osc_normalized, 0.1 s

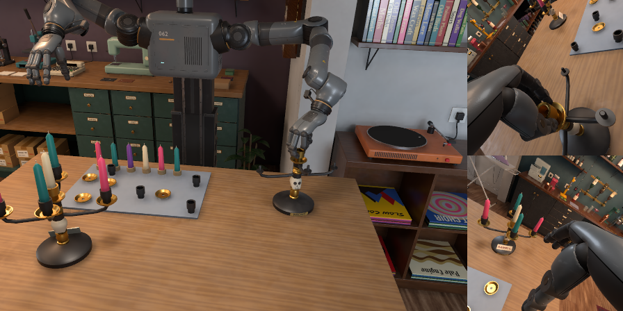R 522 -300 1254, 15 13 -98, 99 -8 14, 96, tips 17 -13 122, 29 106 123, 6 107 125, -18 107 121. L 502 460 1062, 0 -1 -100, -73 69 -1, 23, tips 17 -24 123, 25 -63 125, 6 -65 125, -13 -42 57. Camera 1569 350 1557, -89 -8 -44, -11 99 3

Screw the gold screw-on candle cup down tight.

[0.000, -0.001, 0.000, 0.000, 0.000, 0.000, -1.00, 0.000, 0.000, 0.000, 0.000, 0.000, 0.000, 0.000, 0.000, 0.000, 0.000, 0.000, 0.000, 0.001, 0.008, 0.001, 0.011, -0.013, -0.314, 0.83, 0.000, 0.000, 0.000, 0.000, 0.000, 0.000, 0.000, 0.000, 0.000, 0.000, 0.000, 0.000]
